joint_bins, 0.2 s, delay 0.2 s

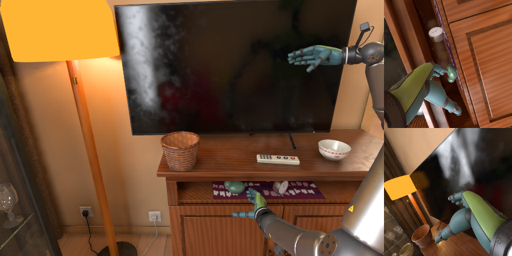R joints 31 19 -25 139 17 -72 82, 489 -28 1207, 42 82 -40, 90 -29 33, 96, tips 15 -12 123, 21 106 124, 4 106 125, -13 107 122, -28 104 102. L joints -2 39 -43 81 45 18 -83, 480 240 673, 89 19 -41, -23 97 -6, 96, tips 15 12 123, 21 -106 124, 4 -106 125, -13 -107 122, -28 -104 102. Camera -28 788 1303, 79 -50 -37, -54 -84 -3

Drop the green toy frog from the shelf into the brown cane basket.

128 128 128 128 128 128 128 255 128 128 128 128 128 128 128 128 128 128 128 128 128 128 128 128 128 128 128 128 128 128 255 128 128 128 128 128 128 128 128 128 128 128 128 128 128 128
